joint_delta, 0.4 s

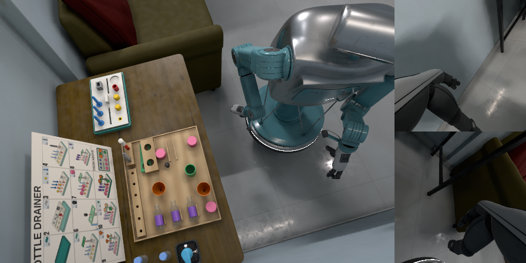R joints -28 13 -11 108 -13 -94 135, 59 -299 374, -27 17 -95, -51 -86 -1, 21, tips 15 22 124, 15 73 126, 6 43 74. L joints 25 -9 -38 127 -21 -115 26, 420 37 611, -28 0 -96, -96 0 28, 96, tips 15 12 123, 21 -106 124, 4 -106 125. Torso joints 60. Base. Camera 731 -445 1717, -39 -6 -92, 1 100 -7

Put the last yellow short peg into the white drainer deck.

R572478486371673490574499t500500500i501499499m500500500 L499500500499501501500500 B500500500
